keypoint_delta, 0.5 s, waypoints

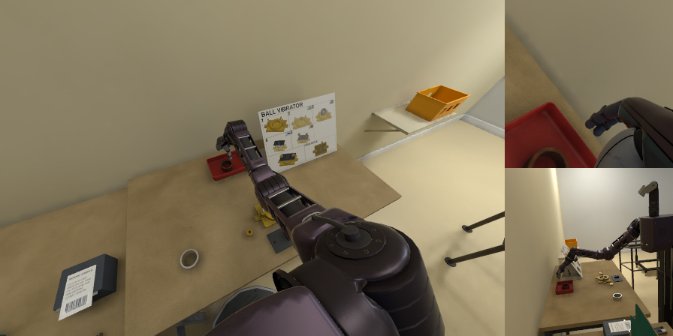R -126 534 561, 0 100 0, -62 0 78, 74, tips 12 -4 104, 20 82 105, 6 82 106, -8 34 55, -18 33 50. Base. Head -34 49. Camera 641, 0 75 66, 100 0 0

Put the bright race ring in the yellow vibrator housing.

R405452417498508603458469534t500500500i500500500m500500500r500500500l501500500 B500500500 E501500
